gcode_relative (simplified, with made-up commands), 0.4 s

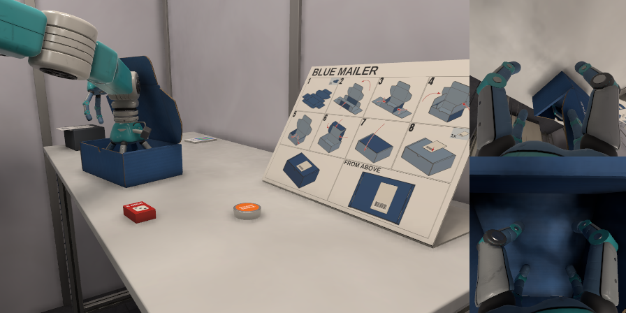R 492 -7 14, 0 0 -100, -86 52 0, 95, tips 0 -54 123, 55 0 122, 0 54 122, -53 0 123. L 507 253 136, 9 -33 -94, 97 23 1, 107, tips 0 60 123, 60 0 123, 0 -60 123, -60 0 123. Base. Camera 247 -930 244, 50 84 -21, 85 -52 -2

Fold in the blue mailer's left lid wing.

T1 G91 G1 X-0.2 Y-0.5 Z-0.4 A0.0 B0.0 C0.0 S94.8
T1 M100 (ring) -1.2 0.0 0.5
T2 G91 G1 X-33.6 Y-30.2 Z-14.3 A0.0 B0.0 C0.0 S107.2
